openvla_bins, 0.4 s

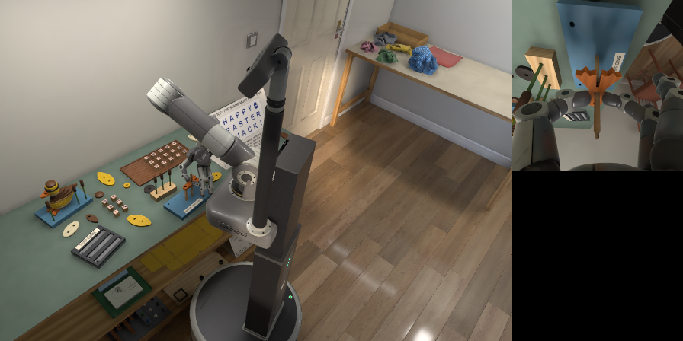R -299 57 1799, -33 91 27, 82 41 -40, 16, tips 0 -22 158, 30 95 176, 0 17 161, -30 95 176. Base. Camera 2202, 8 -74 -67

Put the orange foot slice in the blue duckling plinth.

128 133 133 128 128 128 2 128 128 128 128 128 128 128 128 128 128 128 128 128 128 128
